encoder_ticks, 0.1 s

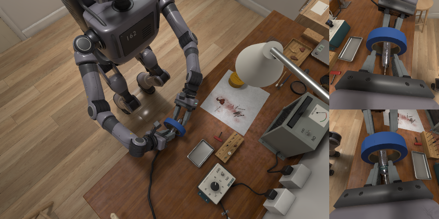R joints 60 31 -26 58 -92 93 -96, 592 -242 45, 15 75 -65, 91 15 38, 25. L joints 68 -9 -51 54 64 -58 135, 583 -164 61, 30 -73 -61, -94 -12 -31, 46. Torso joints 211. Camera 738 -443 913, -27 29 -92, 72 69 1
2733,2398,1756,2702,1000,3106,951,25,2827,1942,1469,2662,2773,1387,3585,46,211

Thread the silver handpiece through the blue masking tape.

2733,2398,1757,2703,1001,3106,951,15,2811,1935,1466,2645,2769,1405,3568,46,211
